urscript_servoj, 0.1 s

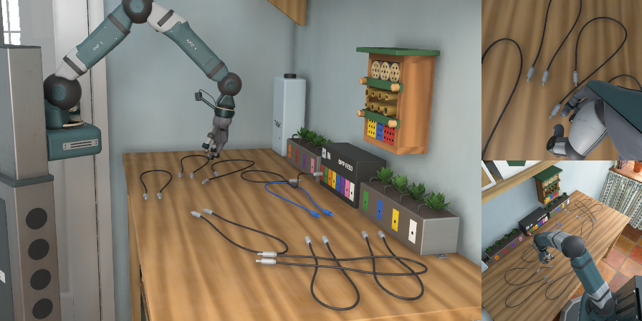R joints 37 36 99 55 -58, 397 -275 90, -67 -14 -73, 65 36 -67, 8, tips 17 29 105, 18 62 107, 6 43 73. Torso joints 649. Base. Camera -735 -1617 479, 67 71 -22, 73 -69 2
servoj([0.6374, 0.6366, 1.7310, 0.9528, -1.0065])
rq_move(234)
set_thumb([0.017, 0.029, 0.105])
set_index([0.018, 0.062, 0.107])
set_middle([0.006, 0.043, 0.073])
set_torso([0.649])
set_base([0.000, 0.000, 0.0000])

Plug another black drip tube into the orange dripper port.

servoj([0.6083, 0.7570, 1.5720, 1.1869, -1.3291])
rq_move(228)
set_thumb([0.017, 0.029, 0.106])
set_index([0.017, 0.065, 0.108])
set_middle([0.006, 0.044, 0.074])
set_base([0.000, 0.000, -0.0003])
